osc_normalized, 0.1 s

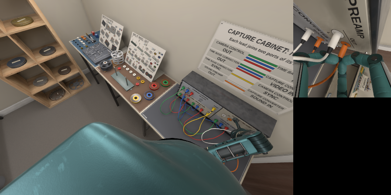R 561 -292 1004, 57 -59 -57, -5 -72 69, 3, tips 0 -17 136, 8 4 139, -3 2 138. Base. Camera 80 47 1614, 40 37 -84, 68 -73 0

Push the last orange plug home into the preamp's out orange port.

[0.004, 0.004, -0.004, 0.036, -0.082, 0.084, 0.82, 0.000, -0.013, 0.007, 0.044, 0.019, 0.013, -0.044, 0.025, 0.006, 0.000, 0.000, 0.000]
